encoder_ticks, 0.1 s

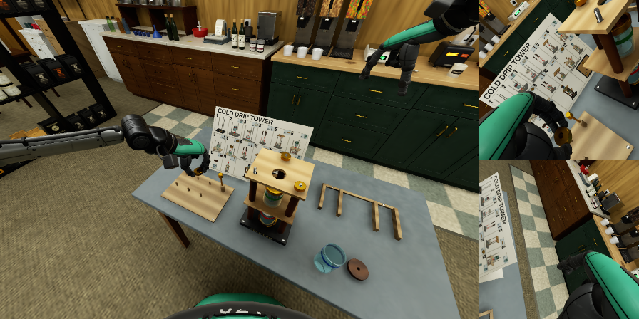R joints 88 64 -57 87 78 -82 -1, 558 -369 1210, 3 -12 -99, 95 32 -1, 95, tips 15 -9 124, 24 102 126, 6 102 126, -10 40 66, -21 39 60. L joints 90 61 -102 115 76 -41 10, 460 133 971, 1 1 -100, -67 74 0, 21, tips 15 -28 124, 24 -63 125, 6 -64 125, -10 -43 56, -22 -42 51. Torso joints 330. Base. Head 0 43. Camera 103 0 1388, 70 0 -72, 0 -100 0
3045,2772,1395,3035,2940,1120,2038,95,15,-9,124,24,102,126,6,102,126,-10,40,66,-21,39,60,3075,2741,890,3352,2916,1576,2163,21,15,-28,124,24,-63,125,6,-64,125,-10,-43,56,-22,-42,51,330,0,0,2048,2049,2538

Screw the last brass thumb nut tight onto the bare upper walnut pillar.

3041,2774,1394,3037,2940,1124,2038,96,15,-8,124,24,101,125,6,102,126,-10,41,65,-21,39,60,3114,2696,909,3401,2864,1512,2311,6,16,-37,122,23,-59,124,6,-61,124,-10,-43,56,-21,-42,51,332,0,0,2048,2047,2537
